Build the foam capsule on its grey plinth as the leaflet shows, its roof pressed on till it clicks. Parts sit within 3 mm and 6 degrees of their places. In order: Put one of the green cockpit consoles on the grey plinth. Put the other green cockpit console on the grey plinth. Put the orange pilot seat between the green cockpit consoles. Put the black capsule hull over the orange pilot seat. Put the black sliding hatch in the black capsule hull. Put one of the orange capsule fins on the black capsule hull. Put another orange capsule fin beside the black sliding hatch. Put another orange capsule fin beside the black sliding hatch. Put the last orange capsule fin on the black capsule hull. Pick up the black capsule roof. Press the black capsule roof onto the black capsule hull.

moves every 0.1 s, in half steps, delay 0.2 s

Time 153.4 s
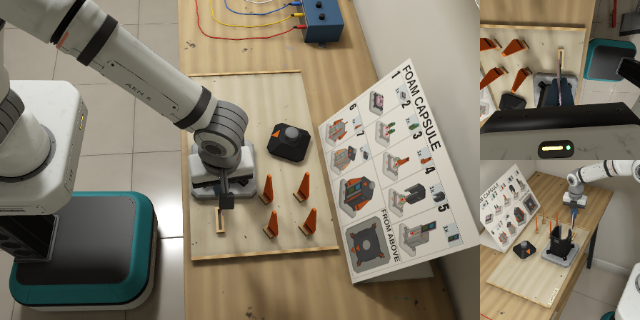C561 R499683336500600501403500474004e423579357

R505412544504416505500
R506434542503416504500
R506456542503416504500
R506478542503418504500
R504496541503422504500
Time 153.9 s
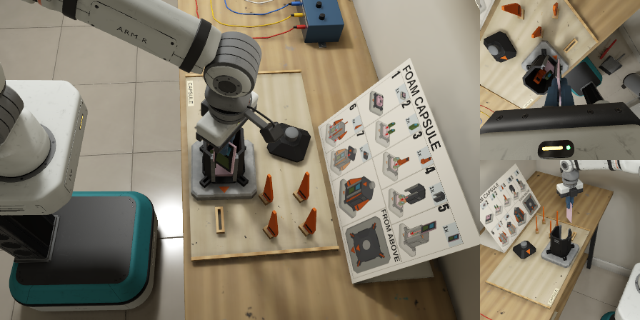C561 R501661348496600502449499414004e416575362

R502512533501438503500
R502522522501458503500
R501526510501478503500
R501522503500492500500
R500512500
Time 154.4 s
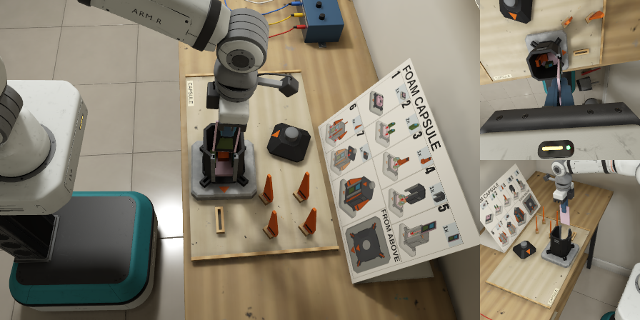C561 R502662357492600499503500400004e418576365

hold
R500500500500500500500
R500500500
hold
R498504499
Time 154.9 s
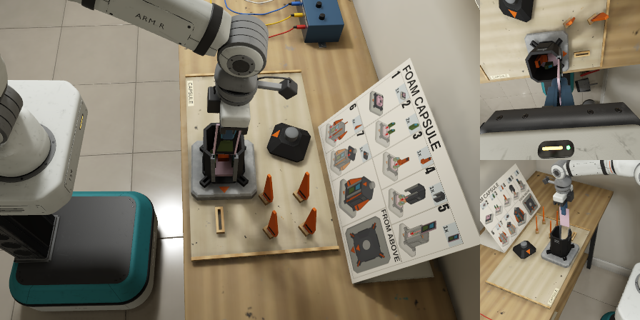C561 R502665357492600499505500400004e419576365

R498508499500498500500
R500510500
R500510500
R500508500
R503504499
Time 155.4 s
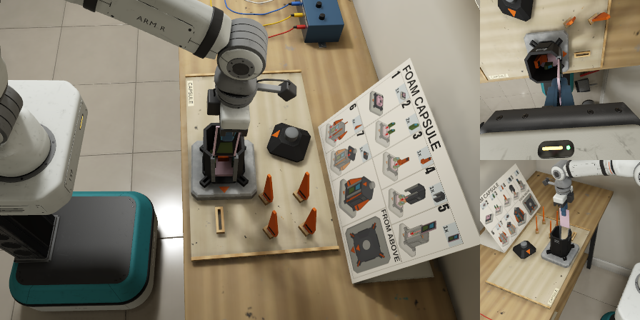C561 R502666357492600499506500400004e419576365

R502500501499500497500
R497500501499500493500
R493502501500500491500
R492504498500500491500
R494506499500500491500
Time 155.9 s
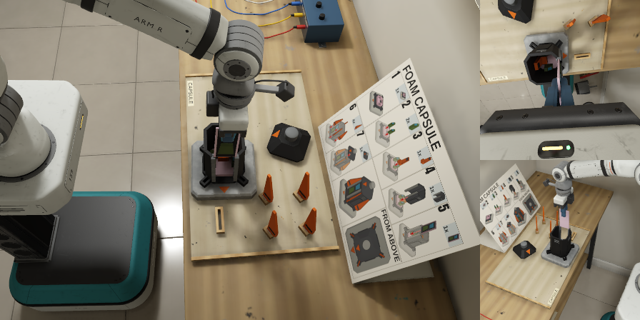C561 R502667357496600499506499400004e418576365

R496506500
R497504501
R500504500
hold
hold
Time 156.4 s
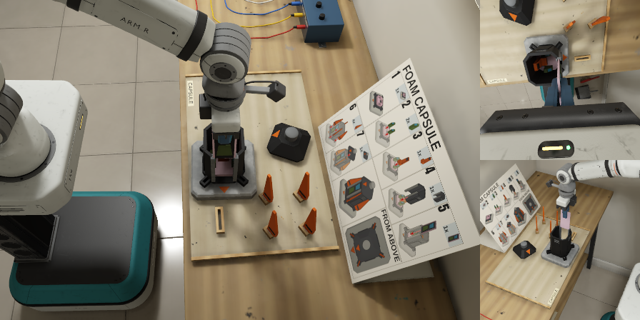C561 R500669357500600499506499400004e415575366

R500500500
hold
R500506500
R500514500
R500530500
R500544500
R500552500
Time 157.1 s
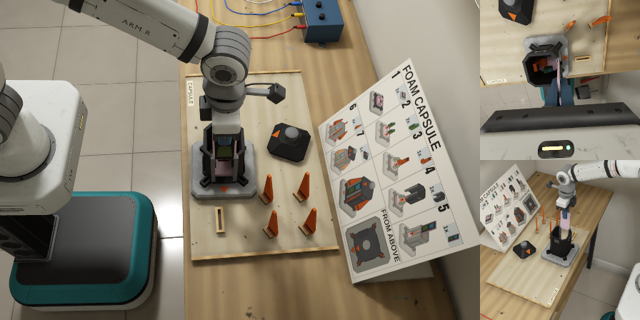C561 R500671357500600499506499400004e416575365

R500556500
R500560500
R500558500
R500552500
R499544502
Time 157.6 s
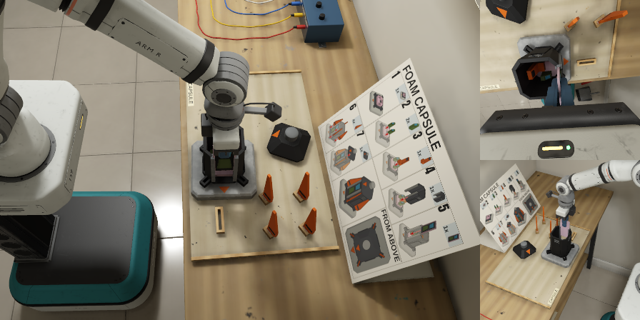C561 R501685357500600499506499400004e422578365

R500528500
R498514499
hold
hold
hold
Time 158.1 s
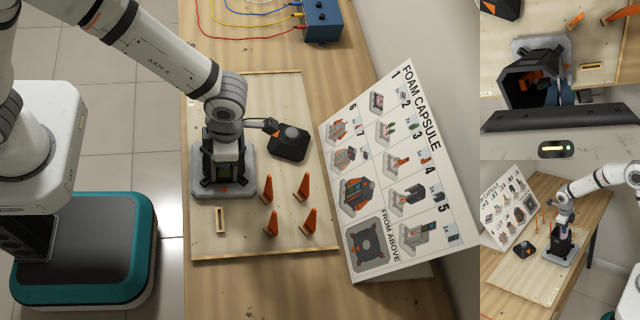C561 R501695357500600499506499400004e427580364

R500500500500500500512
hold
hold
hold
R500500500
hold
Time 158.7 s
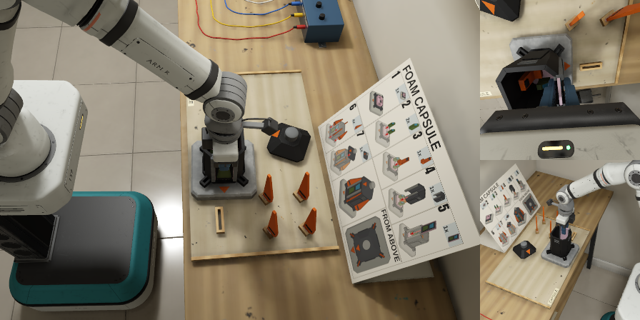C561 R501695357500600499505499400015e427580364

R500498500
R500488500
R500472500500500500520
R500446500
R507432499500504500500
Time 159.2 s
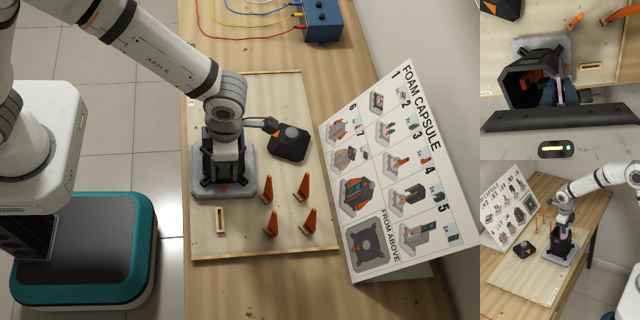C561 R501693357500600499505499400016e426580364

R525436496500516500500
R553454491502532501500
R590478486502552501500
R616496480500568500500
R628510480500576500500
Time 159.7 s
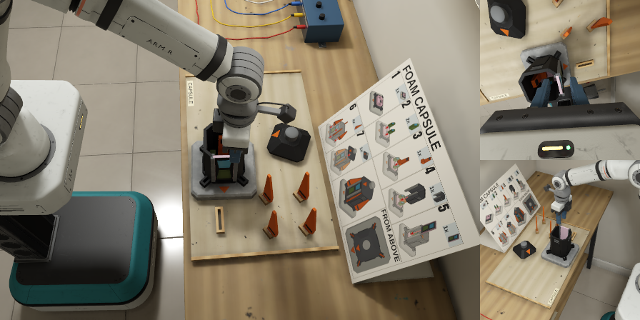C561 R509678355500600500488500401036e424579364

R628522480500576500500
R621542480501572498500
R604554482499562497500
R569544488499542497500
R535526494501522498500
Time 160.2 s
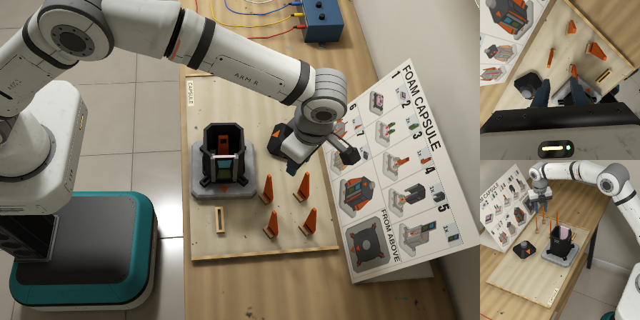C561 R542685350499600500428500430036e451598360

hold
hold
R500500500
hold
R500502500
R500508500
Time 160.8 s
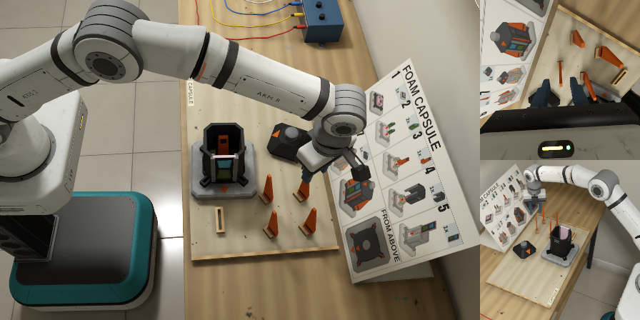C561 R549689348500600501419500442036e459608359

R499520502
R497540501
R497558501
R498564499
R500558500
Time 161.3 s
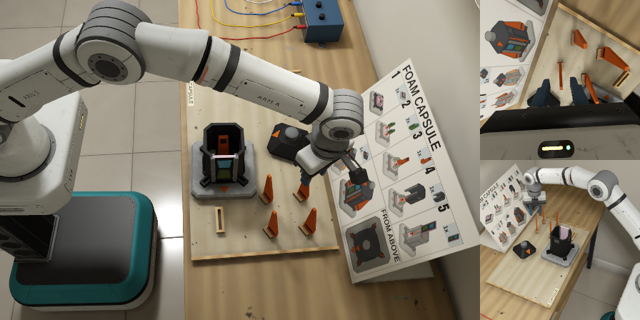C561 R549694349500600501419500442036e460610359

R500540500
R500520500498500499500
hold
hold
R500500500500500500464
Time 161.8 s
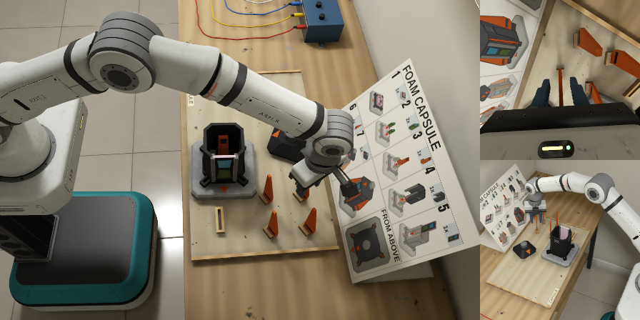C561 R549707348500600500419500442036e463614359

hold
hold
hold
hold
hold
hold
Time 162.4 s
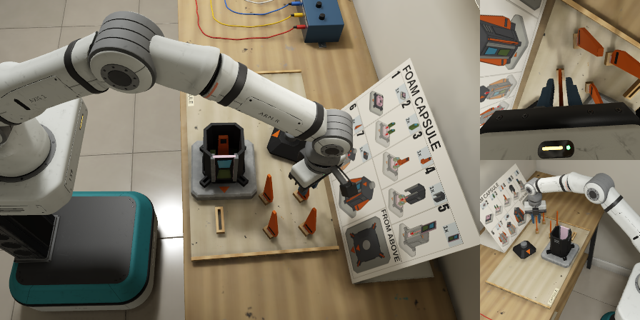C561 R549707348500600500419500442016e463614359

hold
hold
hold
R500492500
R500480500
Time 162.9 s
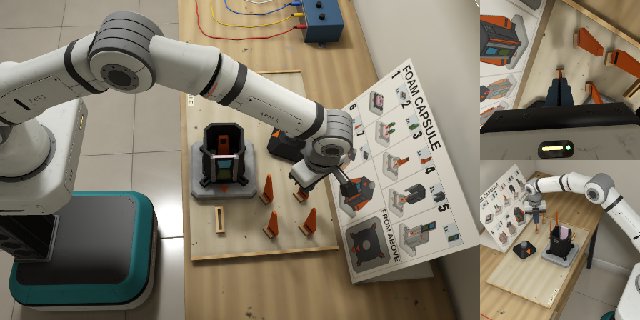C561 R549707348500600500419500442003e463614359

R498454499
R497434501500498500500
R492432510502490501500
R485444519502476501500
R469466535503454504500
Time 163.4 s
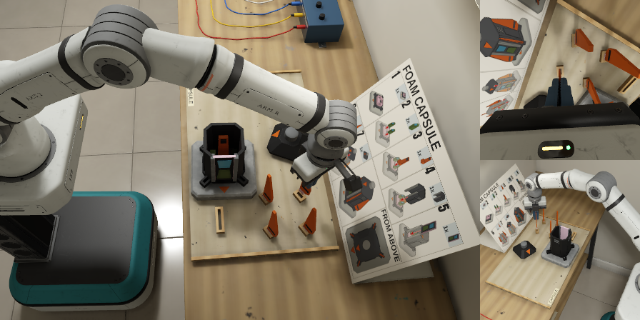C561 R549698348500600500419500441003e461610359

R454486550503432506500
R446496559505420507500
R445498561504416509500
R444500560502416508500
R444500560501416510500
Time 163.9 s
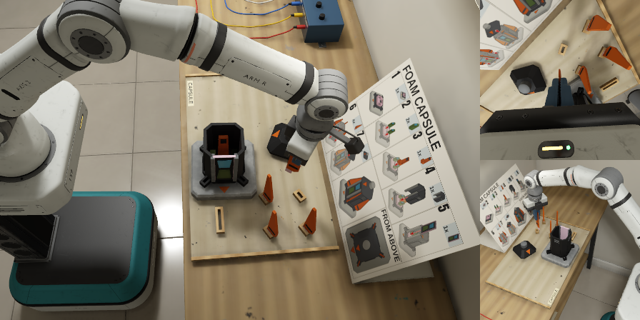C561 R539690359496600502456500410003e454601364

R444498560500414509500
R446498559500414509500
R447498558498416508500
R450502552496424507500
R458514534497442505500
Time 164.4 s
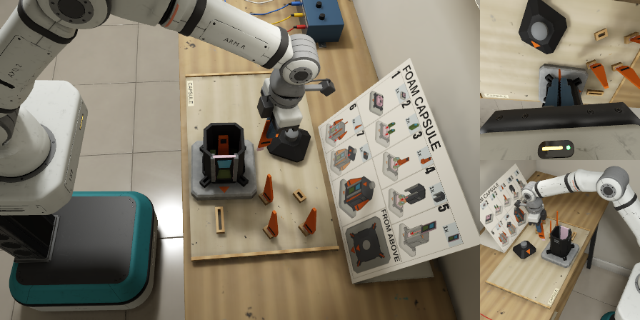C561 R525690376489599496535500406003e447594373

R467526514498462503500
R479526500499482502500
R490520497
R497512496
R499504497
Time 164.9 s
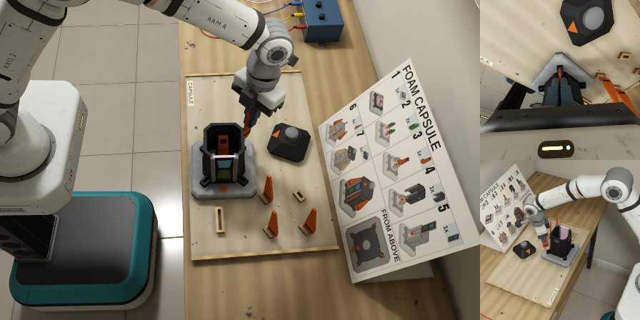C561 R515695383489599487574500433003e442590379

hold
hold
hold
R498504499499500502500
R498510499
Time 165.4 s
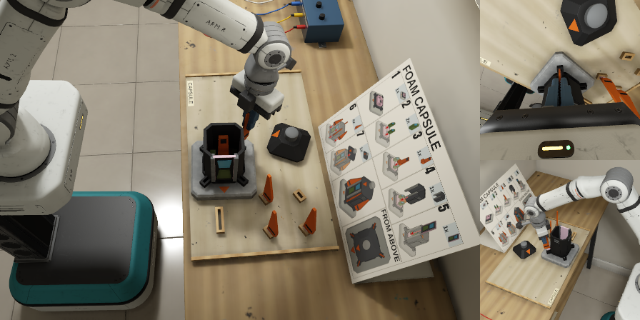C561 R514696383489599487574500433003e442591378

R499510497497500501500
R499508497
R500506500
R501504503
R501500503503500499500
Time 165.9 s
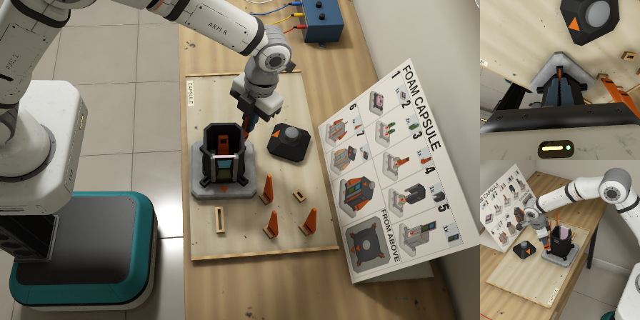C561 R514698383488598486574500433003e443591379

R498500499507500495500
R496500495510500490500
R496498495510500490500
R496500495512500491500
R496500495512500491500
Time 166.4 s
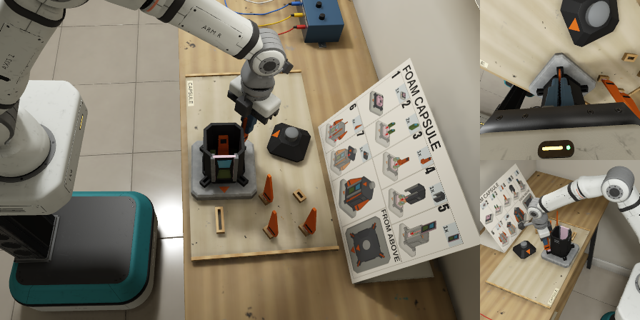C561 R513699382492599491574499433003e442590378

R496500495510500490500
R497504496506500494500
R499508497504500497500
R500512500
R500512500
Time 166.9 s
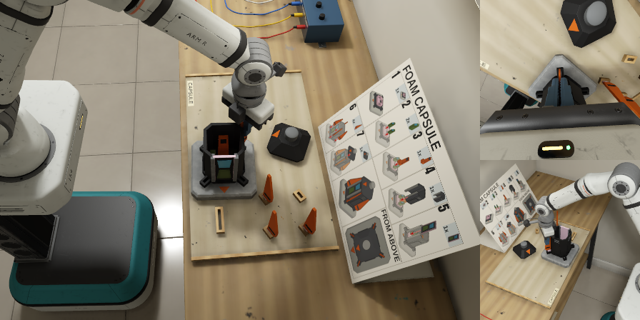C561 R512699381499600499574500433003e437587374

R499508502
hold
hold
R500500500500500500510
R500500500500500500505
hold
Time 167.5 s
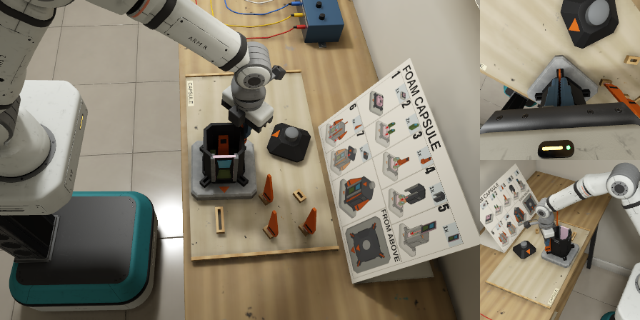C561 R512701381500600499574500433003e438587374

hold
R500500500
hold
R500500500500500500508
hold
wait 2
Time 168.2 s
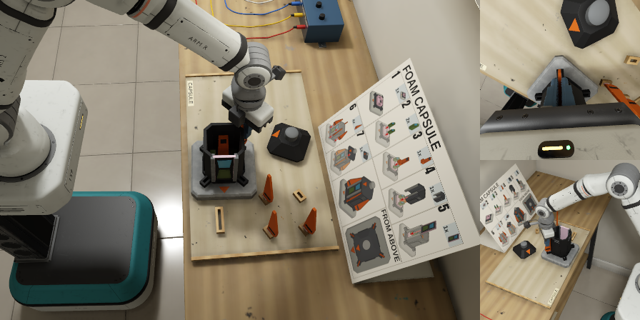C561 R512702381500600499574500433006e438587374

hold
R500492500
R500482500
R500458500
R500434500500500500522
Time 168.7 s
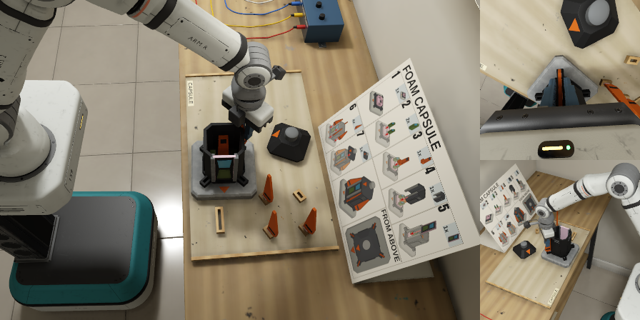C561 R512702381499600499574500433014e438587374

R498420499
R499422497
R505444491500490500500
R510470483502478501500
R519488462502458501500
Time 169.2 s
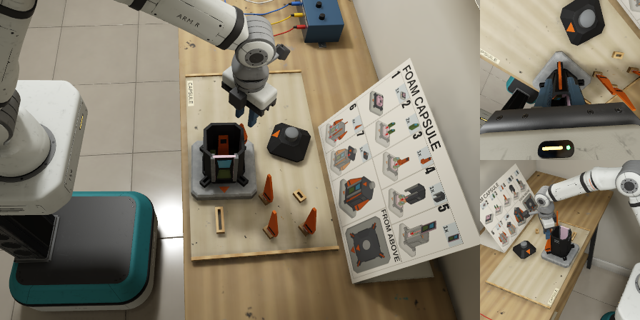C561 R512684381500600499574499433031e431582374

R526496441500436500500
R532500431500422500500
R534502427500416500500
R535506425500414500500
R533510424500414500500
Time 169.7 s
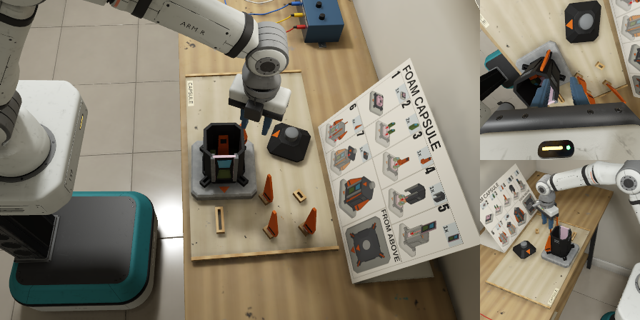C561 R518680369500600500596500473036e433584369

R530526430500420500500
R528544438500428500500
R521542459501450498500
R510528478501472498500
R502510492
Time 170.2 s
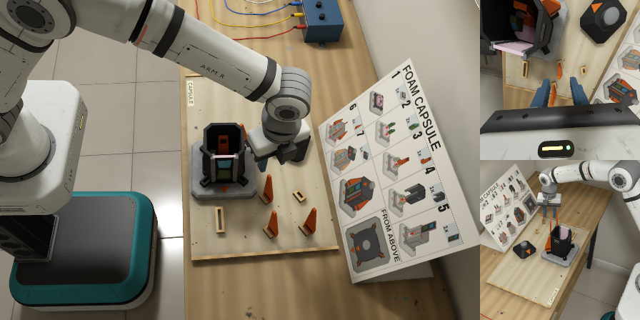C561 R525684351500600500591500542036e442590361

hold
hold
R500500500
hold
R500506500
R500514500
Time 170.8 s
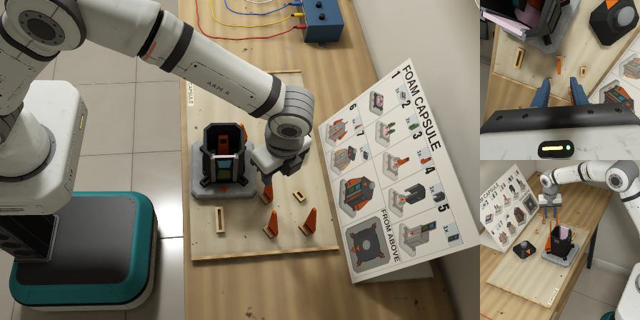C561 R528690347500600500582500558036e444592359

R500534500
R500554500
R498564499
R498562499
R500544500
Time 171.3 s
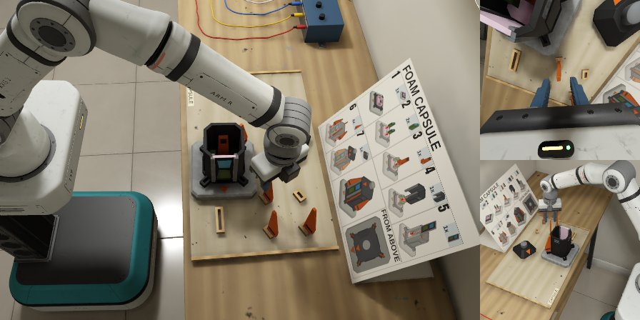C561 R528699347500600500582500558036e447594359

R500526500
R500510500
hold
hold
R500498500500498500465
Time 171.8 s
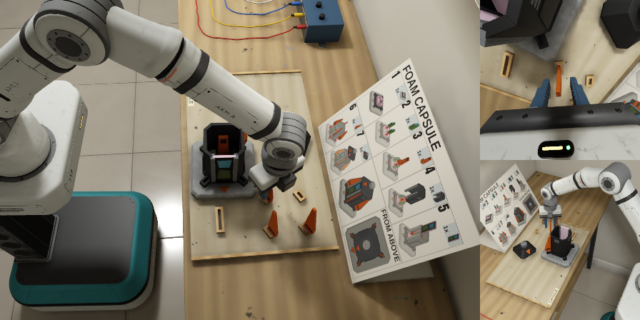C561 R528707346500600500582500558036e450598358

hold
hold
hold
hold
hold
hold
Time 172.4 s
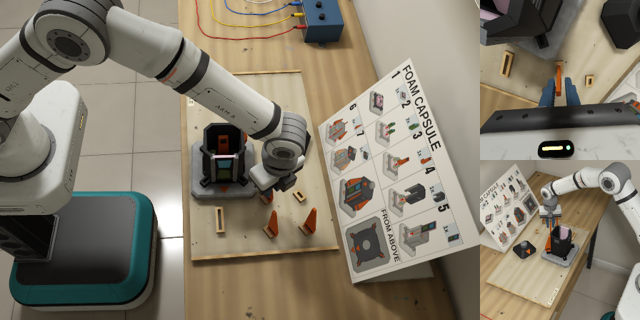C561 R528707346500600500581500558013e450598358

hold
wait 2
R498492499
R498482499
R500458500
R499436502
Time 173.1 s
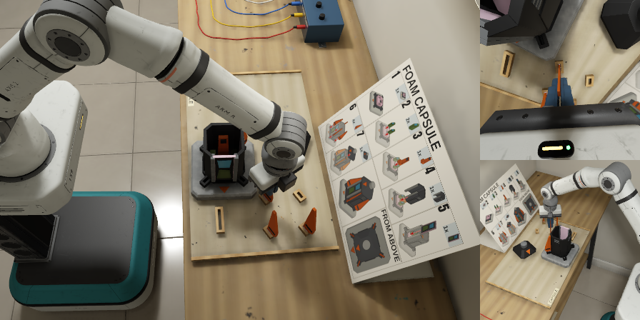C561 R528707346500600500581500558003e450598358

R494432503501498503500
R487442507506492506500
R473466515513482510500
R459488521516474513500
R454510525515476515500
